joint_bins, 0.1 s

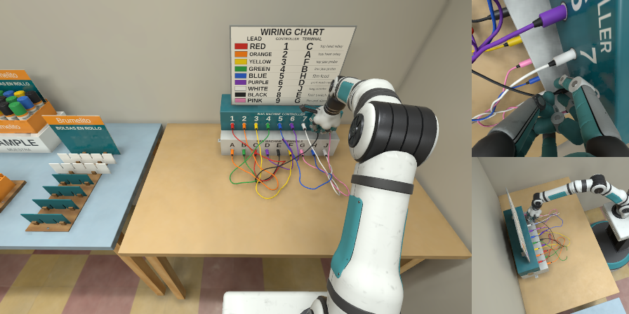R joints 15 38 74 5 52 57, 750 -162 975, 29 -1 -96, 26 -96 9, 23, tips 0 25 106, 23 -8 149, 11 18 148, 5 -11 125, 23 9 79. Torso joints 608. Base. Head 0 45. Camera 24 186 1557, 71 0 -71, 0 -100 0

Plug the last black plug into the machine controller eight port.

128 127 130 128 127 128 49 128 128 128 124 129 126 128 128 128 128 128 128 128 128 128 128 128 128 128 128 128
